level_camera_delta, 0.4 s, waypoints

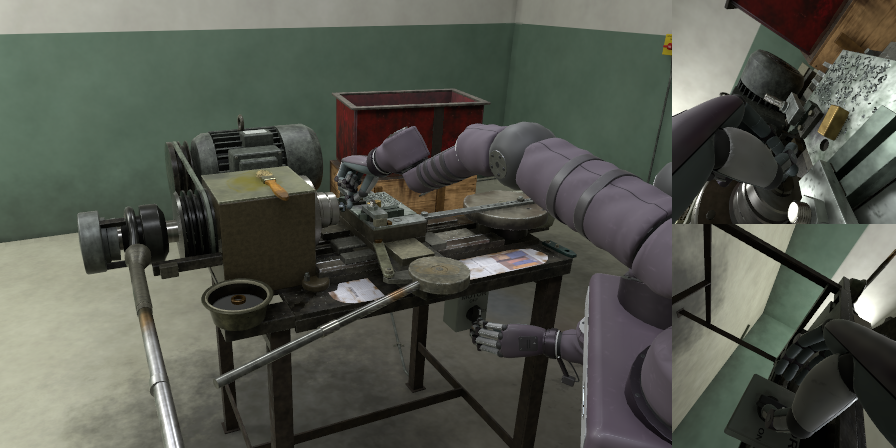R 364 757 1181, -37 21 91, -92 0 -38, 40, tips 15 15 139, 21 69 141, 4 69 140, -12 70 136, -27 73 121. L 28 474 1289, -44 89 13, 28 28 -92, 0, tips 27 -57 131, 18 -33 132, 7 -37 66, -9 -36 58, -23 -35 52. Camera 1439, 0 38 93, 100 0 0

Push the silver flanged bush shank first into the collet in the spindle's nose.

R501500500500500500499t500500500i500500500m500499500l500500500 L506502498501499496500t493492497i502513491m500499497r499499497l500499498
